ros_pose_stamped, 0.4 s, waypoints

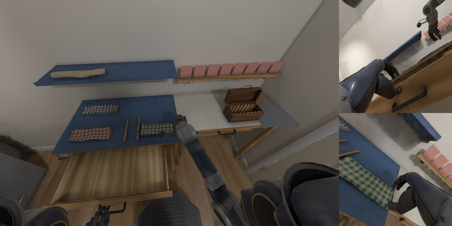R 495 -80 874, 26 1 -97, 97 4 26, 41, tips 15 19 124, 23 74 126, 6 74 125, -10 40 66, -22 39 60. L 133 261 795, 87 0 -50, -50 0 -87, 28, tips 15 -26 125, 24 -68 125, 6 -68 125, -10 -40 66, -21 -39 60. Base. Head -6 49. Camera 108 -8 1443, 66 -7 -75, -10 -100 0
right_pose: {position: {x: 0.4947, y: -0.0801, z: 0.8739}, orientation: {x: 0.687, y: 0.715, z: 0.092, w: 0.091}}
right_gripper: {position: 0.0406}
right_thumb: {thumb_x: 0.0151, thumb_y: 0.0188, thumb_z: 0.1243}
right_index: {index_x: 0.0234, index_y: 0.0743, index_z: 0.1256}
right_middle: {middle_x: 0.0060, middle_y: 0.0745, middle_z: 0.1252}
right_ring: {ring_x: -0.0099, ring_y: 0.0401, ring_z: 0.0656}
right_little: {little_x: -0.0216, little_y: 0.0389, little_z: 0.0595}
left_pose: {position: {x: 0.1326, y: 0.2612, z: 0.7954}, orientation: {x: -0.613, y: 0.611, z: -0.356, w: 0.353}}
left_gripper: {position: 0.0276}
left_thumb: {thumb_x: 0.0151, thumb_y: -0.0258, thumb_z: 0.1246}
left_index: {index_x: 0.0239, index_y: -0.0684, index_z: 0.1255}
left_middle: {middle_x: 0.0061, middle_y: -0.0683, middle_z: 0.1251}
left_ring: {ring_x: -0.0097, ring_y: -0.0397, ring_z: 0.0656}
left_little: {little_x: -0.0213, little_y: -0.0391, little_z: 0.0596}
base: {forward: 0.0000, left: 0.0000, turn_left: 0.000}
head: {pan: -0.099, tilt: 0.850}

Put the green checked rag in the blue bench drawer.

right_pose: {position: {x: 0.4950, y: -0.0800, z: 0.8738}, orientation: {x: 0.688, y: 0.715, z: 0.091, w: 0.090}}
right_gripper: {position: 0.0411}
right_thumb: {thumb_x: 0.0150, thumb_y: 0.0187, thumb_z: 0.1247}
right_index: {index_x: 0.0238, index_y: 0.0746, index_z: 0.1255}
right_middle: {middle_x: 0.0060, middle_y: 0.0749, middle_z: 0.1250}
right_ring: {ring_x: -0.0100, ring_y: 0.0408, ring_z: 0.0652}
right_little: {little_x: -0.0211, little_y: 0.0395, little_z: 0.0589}
left_pose: {position: {x: 0.2872, y: 0.2470, z: 0.8311}, orientation: {x: -0.660, y: 0.657, z: -0.259, w: 0.256}}
left_gripper: {position: 0.0282}
left_thumb: {thumb_x: 0.0148, thumb_y: -0.0257, thumb_z: 0.1238}
left_index: {index_x: 0.0241, index_y: -0.0685, index_z: 0.1251}
left_middle: {middle_x: 0.0056, middle_y: -0.0680, middle_z: 0.1253}
left_ring: {ring_x: -0.0097, ring_y: -0.0406, ring_z: 0.0658}
left_little: {little_x: -0.0206, little_y: -0.0389, little_z: 0.0592}
base: {forward: 0.0001, left: 0.0000, turn_left: 0.000}
head: {pan: -0.101, tilt: 0.850}
